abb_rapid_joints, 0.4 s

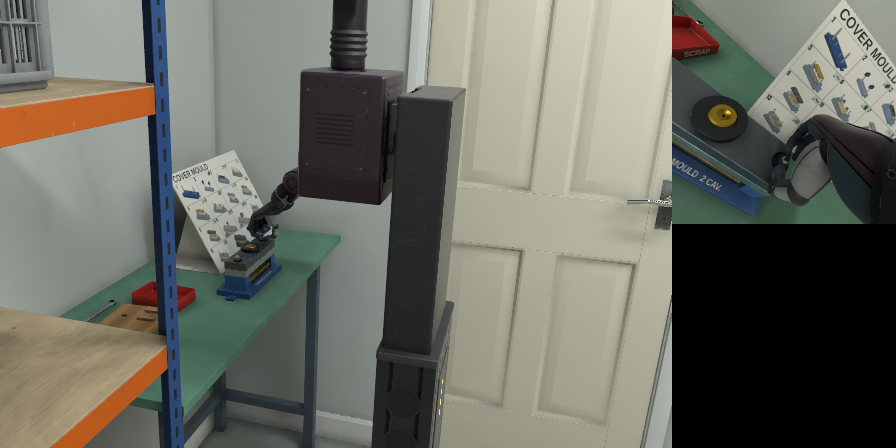R joints -16 56 3 89 55 -40 2, 393 -455 92, -1 -1 -100, 100 -8 -1, 10, tips 14 24 90, 15 55 91, 5 37 62, -8 34 55, -18 34 49. Torso joints 811. Base. Camera -247 1107 663, 25 -92 -30, -96 -28 4
MoveAbsJ [-16.0,56.2,3.4,88.7,55.1,-39.9,2.2], vmax, fine, tool0;
g_MoveTo 9.6;
Set_thumb [14.2,23.5,90.5];
Set_index [14.5,54.9,91.4];
Set_middle [5.0,36.7,62.0];
Set_ring [-8.3,34.4,54.5];
Set_little [-18.4,33.8,48.9];
Set_torso [810.8];
Set_base [0.0,0.0,0.0];

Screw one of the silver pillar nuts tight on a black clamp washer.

MoveAbsJ [-6.4,59.3,-2.8,73.3,93.7,-47.3,-56.0], vmax, fine, tool0;
g_MoveTo 9.7;
Set_thumb [14.3,23.4,90.5];
Set_index [14.6,54.6,91.7];
Set_middle [5.0,36.5,62.0];
Set_ring [-8.3,33.9,55.1];
Set_little [-18.2,33.8,49.0];
Set_torso [812.0];
